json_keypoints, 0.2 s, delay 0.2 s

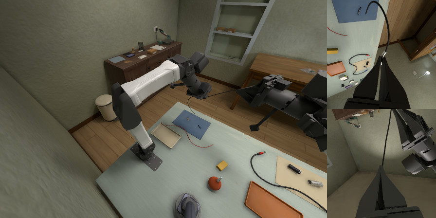R 377 40 374, 42 91 -7, -91 42 0, 0. L 386 199 265, 47 -43 -77, 85 1 52, 6. Camera -96 50 648, 56 44 -71, 62 -79 0
{"right": {"points": [326.6, -68.5, 382.6, 385.8, 36.1, 374.5, 367.6, 44.4, 374.4]}, "left": {"points": [329.4, 250.4, 357.1, 397.2, 198.8, 271.7, 375.5, 198.6, 258.3]}}

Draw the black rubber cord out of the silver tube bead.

{"right": {"points": [322.3, -93.4, 421.9, 391.0, 4.7, 410.1, 373.7, 14.8, 410.0]}, "left": {"points": [323.0, 295.4, 302.9, 388.0, 253.4, 210.6, 370.3, 250.3, 201.8]}}
